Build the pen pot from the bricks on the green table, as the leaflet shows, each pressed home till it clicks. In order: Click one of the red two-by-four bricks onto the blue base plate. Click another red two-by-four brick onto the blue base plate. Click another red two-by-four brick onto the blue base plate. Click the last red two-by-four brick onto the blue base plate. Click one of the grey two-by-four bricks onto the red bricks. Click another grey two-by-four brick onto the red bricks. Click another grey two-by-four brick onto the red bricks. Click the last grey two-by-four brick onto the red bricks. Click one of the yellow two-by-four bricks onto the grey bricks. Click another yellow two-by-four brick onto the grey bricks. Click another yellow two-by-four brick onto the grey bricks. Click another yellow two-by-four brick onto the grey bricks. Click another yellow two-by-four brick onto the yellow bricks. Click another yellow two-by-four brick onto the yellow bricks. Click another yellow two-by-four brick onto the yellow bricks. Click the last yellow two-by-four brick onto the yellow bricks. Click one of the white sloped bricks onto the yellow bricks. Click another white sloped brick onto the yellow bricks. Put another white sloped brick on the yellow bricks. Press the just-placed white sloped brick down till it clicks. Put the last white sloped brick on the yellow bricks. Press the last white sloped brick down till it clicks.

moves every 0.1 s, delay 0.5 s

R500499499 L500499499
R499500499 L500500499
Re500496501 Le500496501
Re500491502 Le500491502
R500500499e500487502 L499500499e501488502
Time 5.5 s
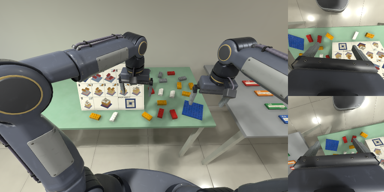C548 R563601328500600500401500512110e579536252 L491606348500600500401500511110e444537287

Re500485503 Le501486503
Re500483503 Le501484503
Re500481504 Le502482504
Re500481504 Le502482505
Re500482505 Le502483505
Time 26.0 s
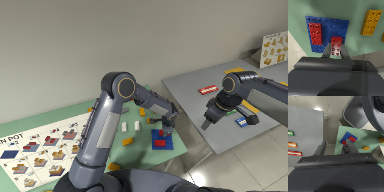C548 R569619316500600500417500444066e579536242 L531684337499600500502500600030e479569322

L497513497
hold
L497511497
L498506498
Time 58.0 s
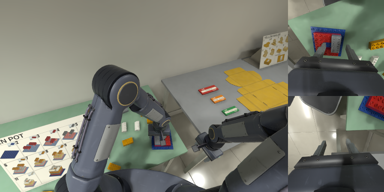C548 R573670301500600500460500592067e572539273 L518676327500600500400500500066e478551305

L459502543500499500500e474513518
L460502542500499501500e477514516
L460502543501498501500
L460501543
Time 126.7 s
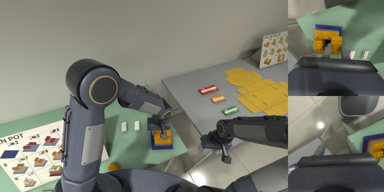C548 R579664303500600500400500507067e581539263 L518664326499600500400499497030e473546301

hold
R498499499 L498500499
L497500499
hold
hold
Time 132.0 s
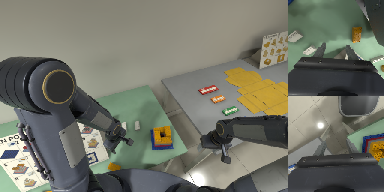C548 R579664303500600500400500507067e581539263 L465671312500600500447500415066e452538291

B481487553
B480487555
B483489547
B489493532
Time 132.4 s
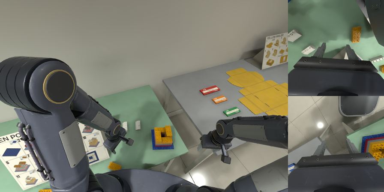C548 R579664303500600499400500507067e581539263 L465671312500600500447500415066e452538290

B496497514
hold
hold
hold
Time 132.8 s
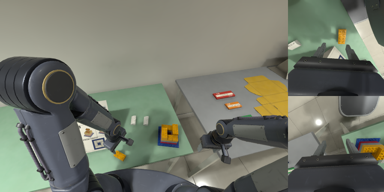C547 R579664304500600500400500507067e581539264 L465671312500600500447500415066e452538292

hold
R509499492 L500512499
R518499485 L501524499
R520500484 L501526498
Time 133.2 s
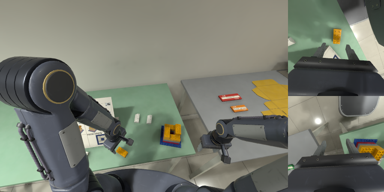C548 R579664303500600499400500507067e581539263 L465671312500600500447500415066e452538291

R517500487 L500522498
R509499492 L499512499
hold
hold
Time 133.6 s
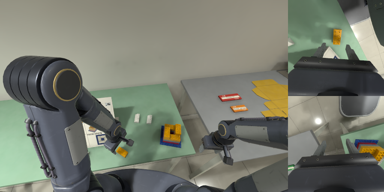C548 R583664300500600500400500507067e582538261 L465676312500600500447500415066e456541298

hold
R500500499 L498510498500499500460
L497518497500498500460
L498514498500499500460
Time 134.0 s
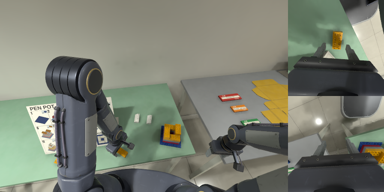C548 R587664297500600500400500507067e583538258 L465682312500600500447500415066e461546305

hold
R499499499501500500500
L499499499500500500460
L499499499500500500461
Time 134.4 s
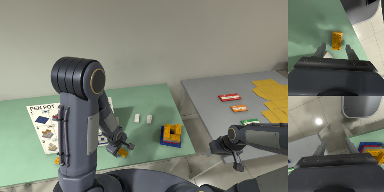C548 R587665297500600500400500507067e583538258 L465686311500600500448500414066e463550309

L500498499
L501489499
L503477500500499500500
L514464503500498500500
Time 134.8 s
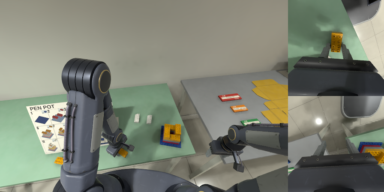C548 R587664297500600500400500507067e583538258 L464688311500600500448500414031e464551310

L529458505500496500500
L545466508500494500500
L557477510500493500500e521495481
L562486512500492500500
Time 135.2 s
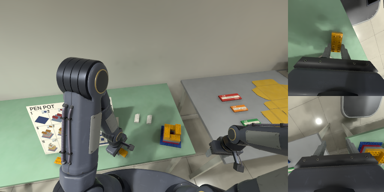C548 R587665297500600500400500507067e583538257 L465683311500600500449500414030e461546305

L562490512500492500500
L562491511500492499500
L563490512500492499500
L561491511500492499500
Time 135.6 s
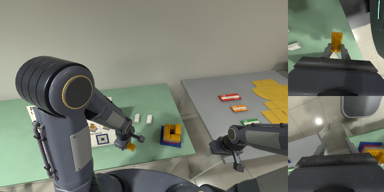C548 R587664297500600500400500507067e583538258 L483668315500600500456500410030e464538289

L560492511500492499500
L558494511500492499500
L551498510501493499500
L535504507501495500500
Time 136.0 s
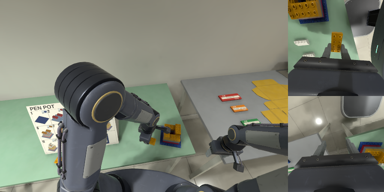C548 R587665297500600500400500507067e582538258 L511664320499600500467500405030e479542287

L518508503
L506506501500499499500
hold
hold
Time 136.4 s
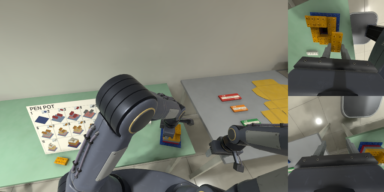C548 R587665297500600500400500507067e582538258 L536662325500600500479500402030e494549286

hold
hold
hold
R499499499
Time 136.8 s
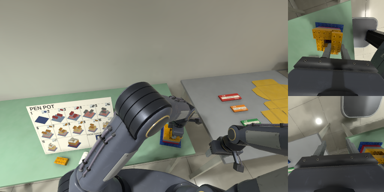C548 R587665297500600500400500507067e582538258 L541664326500600500481500402030e498552287

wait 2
L499503499
L500507499
L500510499
L499509500
L498508501
L498507501
L498506501
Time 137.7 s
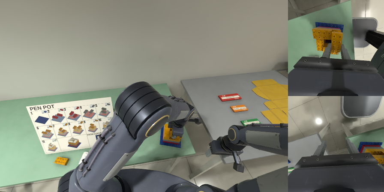C548 R587664297500600500400500507067e582538258 L541665326500600500481500402030e499553288

L498506500
L498507499
L497509498
L498512498500500502500
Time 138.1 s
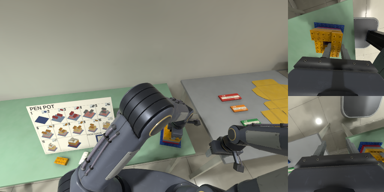C548 R587664297500600500400500507067e582538257 L541670326500600500481500402030e500555289

L499514497500500504500
L499513497500500504500
L500514496500500503500
L500514496500500503500
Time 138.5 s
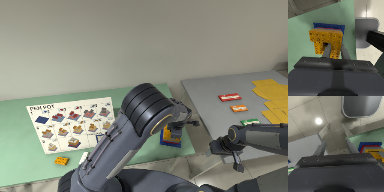C547 R587665297500600500400500507067e582538258 L541671327501600500481500402030e501556290

L499513497500500503500
L499507498500500501500
L498502499499500499500
L498501499
